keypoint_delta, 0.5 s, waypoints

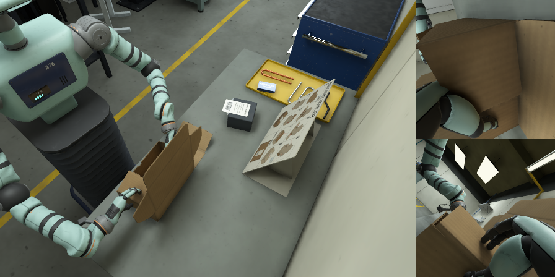R -251 857 356, 43 71 56, 43 -70 56, 46, tips 13 10 105, 18 70 106, 3 69 105. L -95 906 550, 74 54 -41, 49 0 87, 0, tips 12 -34 104, 17 -43 105, 6 -44 104. Base. Camera 1773, 0 81 58, 100 -1 0

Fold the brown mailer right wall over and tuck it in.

R523494513470513473456560464t500507500i500490500m500492500 L502498500500501501500501500t507464477i498522486m498511494 B500500500
